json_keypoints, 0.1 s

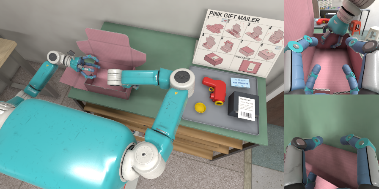R 448 -81 864, 49 -18 -85, -65 58 -49, 50, tips 0 -30 123, 30 0 123, 0 34 123, -30 0 123. L 423 116 941, 3 -99 -12, -70 -11 70, 70, tips 0 42 123, 42 0 123, 0 -42 123, -41 0 123. Base. Camera -16 -289 1723, 42 15 -90, 29 -96 -2
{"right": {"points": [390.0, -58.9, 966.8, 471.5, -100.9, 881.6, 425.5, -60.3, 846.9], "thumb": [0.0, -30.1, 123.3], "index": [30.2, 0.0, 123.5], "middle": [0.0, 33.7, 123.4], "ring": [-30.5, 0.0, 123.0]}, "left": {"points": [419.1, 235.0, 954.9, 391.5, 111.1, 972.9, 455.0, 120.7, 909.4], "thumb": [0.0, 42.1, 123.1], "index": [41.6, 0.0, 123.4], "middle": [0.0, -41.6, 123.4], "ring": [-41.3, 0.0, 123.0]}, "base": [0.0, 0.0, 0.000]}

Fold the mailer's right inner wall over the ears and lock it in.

{"right": {"points": [392.2, -62.3, 962.4, 468.4, -101.1, 873.8, 432.4, -69.8, 846.3], "thumb": [0.0, -30.0, 123.5], "index": [30.3, 0.0, 123.4], "middle": [0.0, 24.7, 122.4], "ring": [-30.1, 0.0, 123.6]}, "left": {"points": [420.1, 234.0, 940.1, 390.9, 110.4, 961.9, 456.9, 118.9, 895.2], "thumb": [0.0, 41.5, 123.4], "index": [41.5, 0.0, 123.5], "middle": [0.0, -45.6, 123.1], "ring": [-47.9, 0.0, 122.3]}}
